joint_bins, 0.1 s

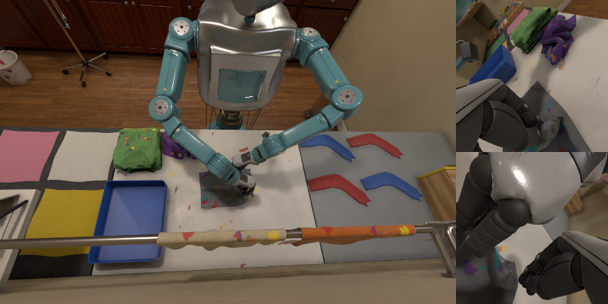R joints 75 16 -77 68 86 -49 -50, 584 9 80, 26 3 -96, 3 100 4, 0, tips 14 48 122, 21 48 125, 4 43 123. L joints 98 22 -114 92 98 -31 -21, 480 -3 80, 7 2 -100, -11 99 1, 0, tips 15 -39 124, 22 -49 125, 3 -47 125. Torso joints 300. Base. Camera 812 -132 905, -45 9 -89, 2 100 9

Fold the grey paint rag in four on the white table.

128 128 128 128 128 128 128 0 128 128 128 128 129 128 128 128 128 128 128 128 128 128 128 128 0 128 128 128 128 128 128 128 128 128 128 128 128 128
